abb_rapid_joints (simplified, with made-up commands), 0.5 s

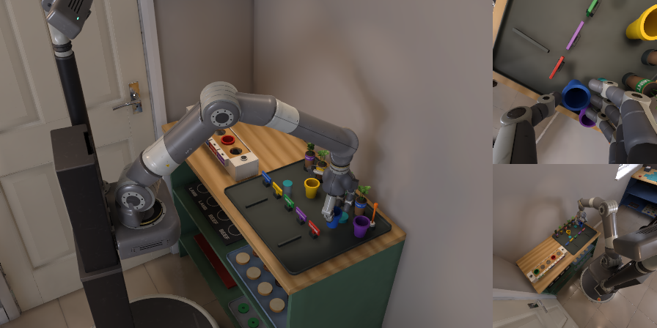R joints 23 36 12 86 -27 68 -68, 657 -156 115, 2 1 -100, 77 64 2, 52, tips 0 -36 176, 30 33 177, 0 39 178, -30 33 177. Torso joints 742. Base. Camera -47 -1231 1309, 27 73 -62, 94 -35 0
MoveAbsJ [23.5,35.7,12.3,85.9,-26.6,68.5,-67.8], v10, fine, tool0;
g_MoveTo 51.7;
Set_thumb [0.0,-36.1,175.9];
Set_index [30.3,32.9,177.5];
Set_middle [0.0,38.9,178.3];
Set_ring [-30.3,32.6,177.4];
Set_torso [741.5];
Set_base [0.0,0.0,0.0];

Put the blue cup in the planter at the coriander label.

MoveAbsJ [16.8,26.2,14.8,95.1,-26.1,69.2,-52.7], v300, fine, tool0;
g_MoveTo 36.4;
Set_thumb [0.0,-34.5,175.7];
Set_index [30.3,33.3,177.5];
Set_middle [0.0,33.8,177.5];
Set_ring [-30.3,33.3,177.3];
